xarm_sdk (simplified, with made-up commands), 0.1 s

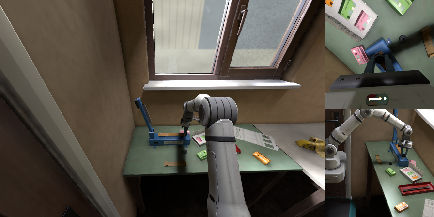R 657 83 105, 0 0 -100, -95 30 0, 26. Camera 13 163 688, 85 13 -51, 15 -99 0
arm.set_servo_cartesian([657.4, 83.4, 105.2, 179.9, 0.3, -107.3])
arm.set_gripper_position(204)

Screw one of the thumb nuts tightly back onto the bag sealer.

arm.set_servo_cartesian([657.6, 83.5, 105.1, 179.8, -0.5, -136.4])
arm.set_gripper_position(174)
